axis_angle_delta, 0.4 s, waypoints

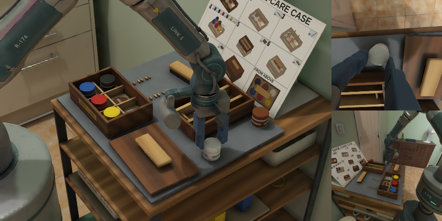R 202 -520 55, 0 0 -100, -33 94 0, 43. Base. Camera -856 -491 1035, 77 5 -64, 7 -100 0

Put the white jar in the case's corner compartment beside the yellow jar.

position: 1.3 2.5 7.2; rotation: -0.01 -0.01 1.00 9.3; gripper: 3.4
base: 0.0 0.0 0.0
